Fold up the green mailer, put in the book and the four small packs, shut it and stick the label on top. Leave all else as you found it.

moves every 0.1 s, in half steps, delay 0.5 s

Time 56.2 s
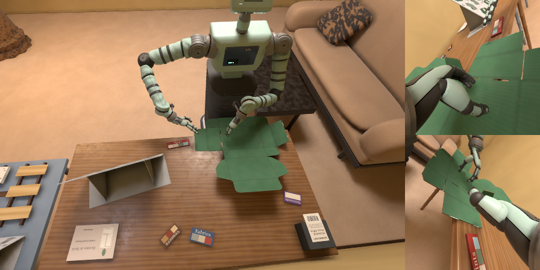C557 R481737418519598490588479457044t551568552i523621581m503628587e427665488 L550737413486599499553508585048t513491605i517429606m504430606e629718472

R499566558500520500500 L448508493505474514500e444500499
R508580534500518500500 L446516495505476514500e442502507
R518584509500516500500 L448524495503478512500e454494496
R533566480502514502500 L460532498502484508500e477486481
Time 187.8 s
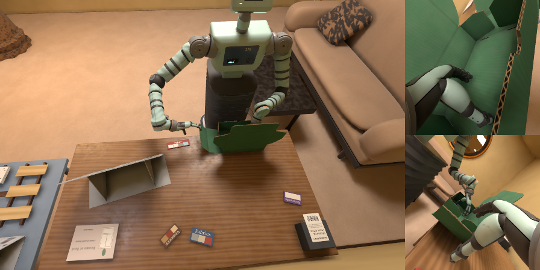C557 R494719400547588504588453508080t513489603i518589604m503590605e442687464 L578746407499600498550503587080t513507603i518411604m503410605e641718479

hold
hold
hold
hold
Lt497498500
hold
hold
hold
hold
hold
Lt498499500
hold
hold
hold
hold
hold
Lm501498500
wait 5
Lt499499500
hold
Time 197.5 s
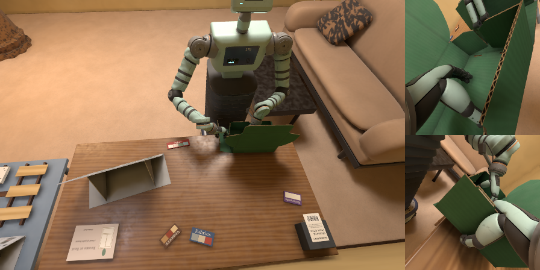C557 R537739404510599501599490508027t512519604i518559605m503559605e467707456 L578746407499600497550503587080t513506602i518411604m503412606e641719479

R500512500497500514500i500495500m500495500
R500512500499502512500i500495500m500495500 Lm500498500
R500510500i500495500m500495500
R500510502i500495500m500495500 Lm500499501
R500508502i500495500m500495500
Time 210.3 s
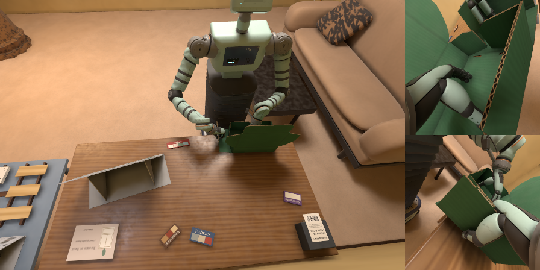C557 R535741404507600501599493508000t513526603i517535602m504536601e467707457 L578746406499600497550503586080t513507602i518411604m503410605e641718479

hold
hold
hold
Lm501509502
hold
hold
Lt501499500
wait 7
L504512504
L506494502t502499500
L514476501t501500501
L540476498504504500500t499503501m500501500
L566490495502506500500t498504501m499494498
L574504496500506500500m499493498
L566514495500506500500m499494499
L540528496
L512536499
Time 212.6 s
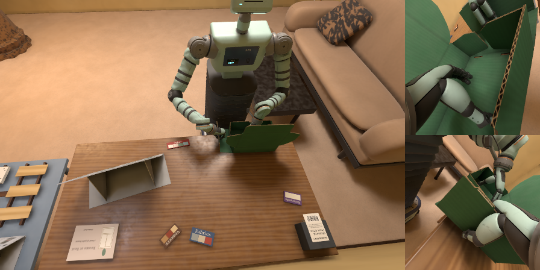C557 R535741404507600501599493508000t513526603i517535602m504536601e467707457 L581742406500600499551501586079t514507602i518411604m504418607e644717478

L500526502
L500518504
Lm501500501
Lt501500500
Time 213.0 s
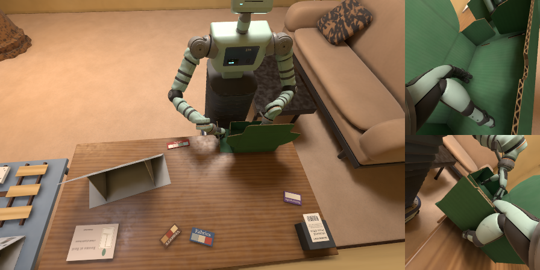C557 R536741404507600501599493508000t513527603i517535602m504536601e467707457 L596745405499600499555501584080t513510603i518411604m503411605e654714481

hold
R502500500
R508488500500500506500
R514476501499500512500 Lm501501502
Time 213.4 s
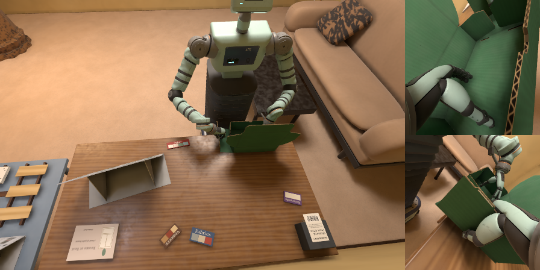C557 R536741404507600501599493508000t513527603i517536602m504536601e467707457 L596746405499600498555503584080t512511603i518411604m503410604e654714482

R520472501499500516500
R526472501499500518500 Lt501499500
R530474502499500520500
R534478502499498524500
R536482502499498526500 Lt501499500
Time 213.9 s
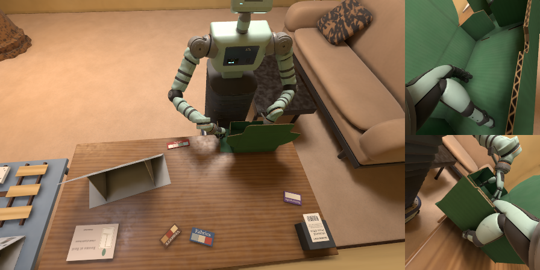C557 R537738404502600501600497508000t512527603i517536602m504536601e467705454 L596746405499600498554503584080t512511603i518411604m503410604e654714482

R538486502499500526500 Lt501498500
R540490502499500526500 Lt502497500
R542492500501500526500
R540496500499500524500 Lt502496501m501501502
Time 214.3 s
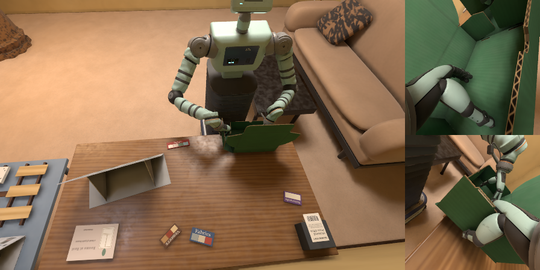C557 R542732404489599500599511508000t512527603i517536602m504536601e471699444 L596746405499600497554503584080t513511603i518411604m503410605e654715482

R536500500499500522500 Lt502495501
R522502501499500514500e535486482
Rt504534482i498480485 Lt501496501
hold
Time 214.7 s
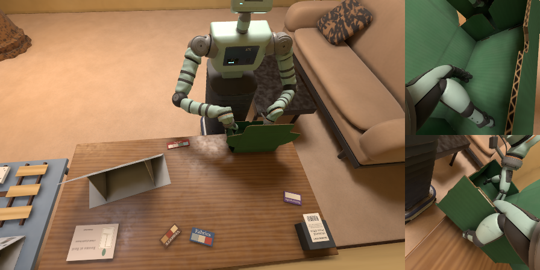C557 R549729405468595499595532508000t512527603i517536602m504536601e481692433 L596746405499600497555503584080t513510602i518411604m503410605e654714482

hold
Lm501502501
hold
Lt500497500
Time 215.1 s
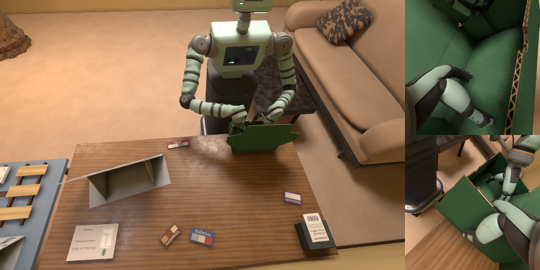C557 R555728405455589498589545507000t512527603i517536602m504536601e488690429 L596746405499600497555503584080t514509603i518411604m504409605e654714482

R490502499500500492500
R466506498501500478500
R446512497502500468500
R442520497502500468500 Lm501503501
R456520498501498474500 Lt499498501
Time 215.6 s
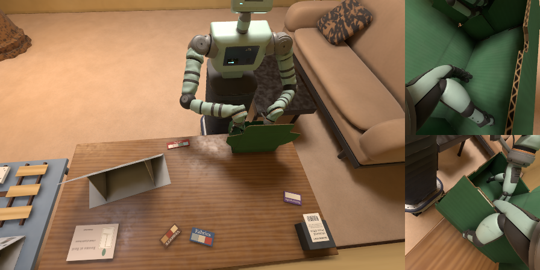C557 R555728405456590498589544507000t512527603i517536602m504536601e488690430 L596746405499600498554503584080t514509603i518411604m504410605e654714482

R478514499 Lm501503501
hold
R502504500500500500500
hold
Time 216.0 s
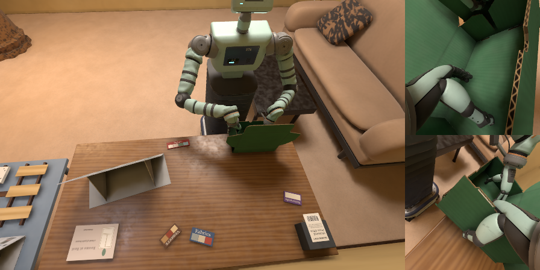C557 R547729404472596499596528507000t512527603i517536602m504536601e475696439 L596746405499600498554503584080t514508602i518411604m504409605e654714482

hold
Rt503525490i498485490m501495497
Rt501508498i500495497m500499499 L500518502504502498500
Rt500499500i500501500m500501500 Lt499497500
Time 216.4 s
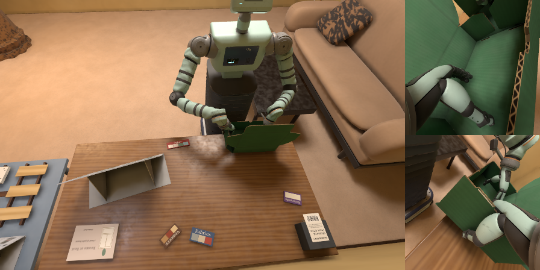C557 R543731404481598499598519508000t512527603i517536602m504536601e472697442 L596746405499600498554502584080t513509603i518411604m503410605e654714482

R500502500i499502500m500502500 Lm501502502
Rt500499499i498502500m500502500
Rt500499499i499502500m500503500
Rt500496499i500510501m500510501
Rt500490500i500518502m500515502
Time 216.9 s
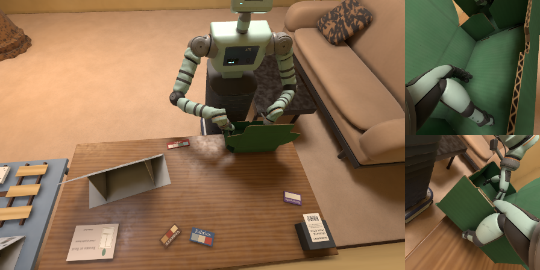C557 R544731404481598499598519508000t513525604i519536602m503536601e472697442 L596746405499600498555502584080t514509603i518411604m503410605e654714482

Rt500483501i501523503m500519503
Rt500477500i501524502m500519503
Rt500478500i500522501m500520503
Rt500484500i500521500m500523501 Lt498498500m502503501
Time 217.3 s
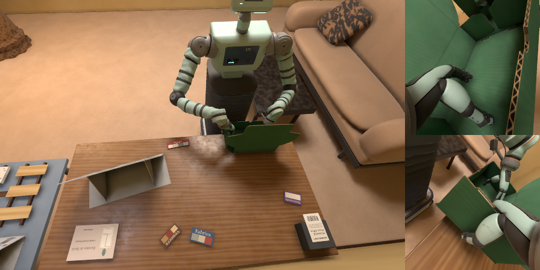C557 R544731404481598499598519508003t513523603i517539602m503539601e472697442 L596746405499600498555503584080t514508603i518411604m503410605e654714482

Rt500489499i500517500m500523500
Ri500512499m500518499
Rt500497499i500508498
Lm502503502
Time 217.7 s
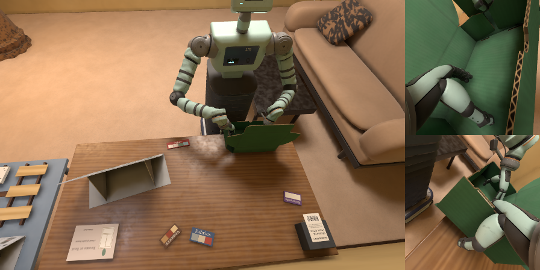C557 R544731404481598499598519508047t513504604i518565605m503561605e472697442 L596746405499600498555503584080t514508603i518411604m503410605e654714482

hold
hold
Rt500501500i500501500
Lt497497501
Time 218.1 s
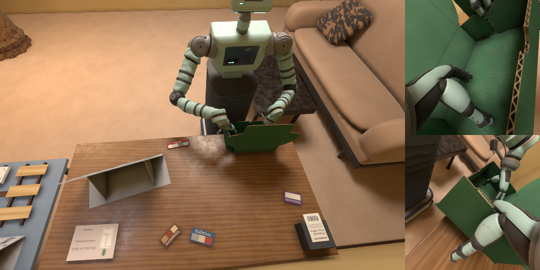C557 R544731404481598499598519508080t513490603i518585605m503587605e472697442 L596746405499600498555502584080t514508602i518411604m503410605e654714482

Lm501504502
hold
Lt497497500
hold
hold
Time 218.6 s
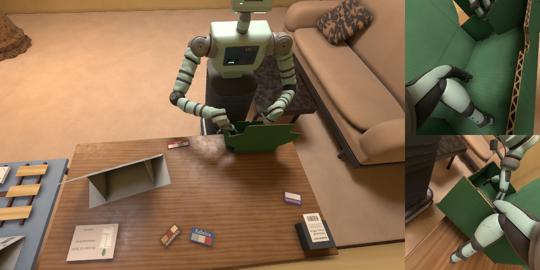C557 R544731404481598499598519508080t512490603i518589604m503589605e472697442 L596746405499600498555503584080t513508603i518411604m504410605e654714482

hold
Lm502503501
hold
hold
Lt498498500
hold
hold
hold
Lt499498501
Rt501500500
hold
Lt499498500
hold
hold
hold
Rt499499500
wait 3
Rt500501500
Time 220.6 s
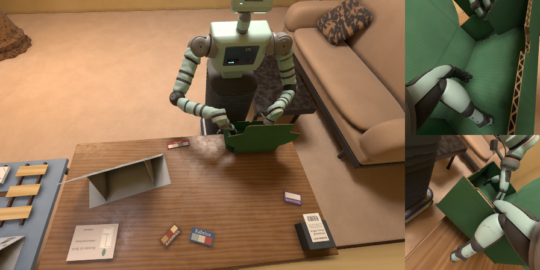C557 R544731404481598499598519508080t512489603i518589604m503589605e472697442 L596746404499600498555502584080t513508603i518411604m504410605e654714482

Lm501503502
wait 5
Lt500498501
R500498500
R498472500500500494500e494490496
R494448500501500490500e484482493 Lt500498500
R488440499501502486500
R484438499501502482500
R476436497501502476500
R468442496503504472500
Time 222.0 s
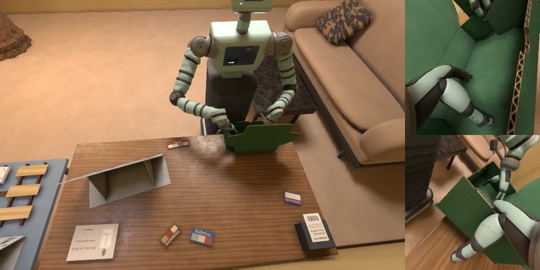C557 R544730404481598499598519508080t512490603i518589604m503589605e471697442 L596746404499600498555503584080t513508603i518411604m503411605e654714482

R460466496504504470500
R454494498504502466500e469526551
R448516497502500464500e479540561
R446532495502500464500
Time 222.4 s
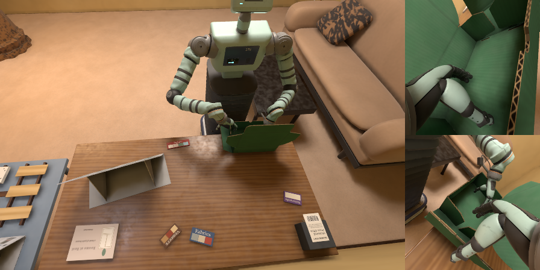C557 R541715404494600499600506507080t512490603i518589604m503589605e465692442 L596746405499600498555503584080t513508603i518411604m503410605e654714482

R448540495502500466500
R448540497502500466500
R448540497504500466500 Lm502503501
R452538498504500470500
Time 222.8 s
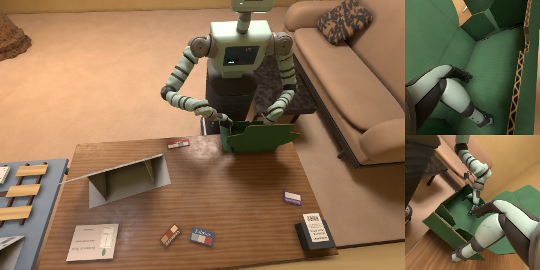C557 R532709404519598501598481505080t512490603i518589604m503589605e458697453 L596746405499600498555503584080t513508603i518411604m503410605e654714482

R474522499501502482500
R494508500
hold
hold
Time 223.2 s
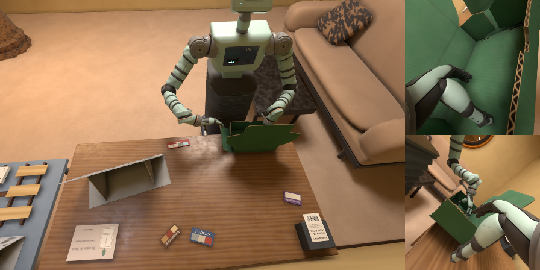C557 R521716403545589502589455505080t512490603i518589604m503589605e457705465 L596746405499600498555503584080t513508603i518411604m503410605e654714482

hold
hold
hold
R500502498
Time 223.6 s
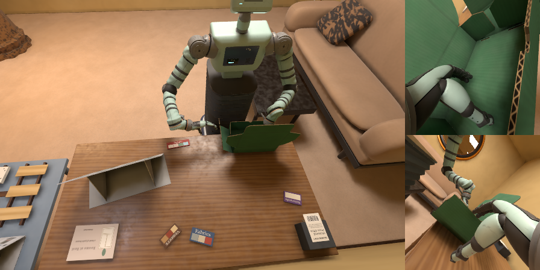C557 R517720403555584503583445504080t512490603i518589604m503589605e457706467 L596746404499600498555502584080t513508603i518411604m504410605e654714482

R502502498
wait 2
R500502500
hold
Lm501503501
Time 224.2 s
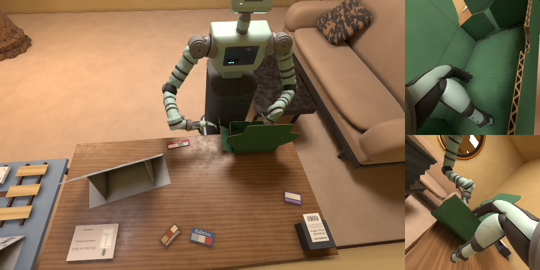C557 R517720402555584503584445504080t512490603i518589604m503589605e457706467 L596746404499600498555502584080t513508603i518411604m504410605e654714482

hold
hold
hold
Lt501498500m501503502
hold
hold
hold
Lm501503502
hold
hold
hold
Lt501498501
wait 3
